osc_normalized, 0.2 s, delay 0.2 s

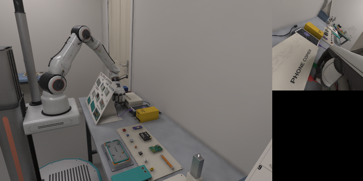R 529 116 28, -1 3 -100, -7 -100 -3, 0, tips 23 58 152, 26 78 155, 9 61 101, -14 57 90, -30 56 81. Base. Camera 96 -1029 590, 42 84 -33, 90 -44 4

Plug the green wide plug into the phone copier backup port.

[0.012, -0.002, 0.001, 0.005, -0.004, -0.005, 1.00, 0.000, 0.000, 0.000, 0.000, 0.000, 0.000, 0.001, 0.002, -0.017, 0.001, 0.004, -0.017, -0.004, 0.006, -0.017, 0.000, 0.000, 0.000]
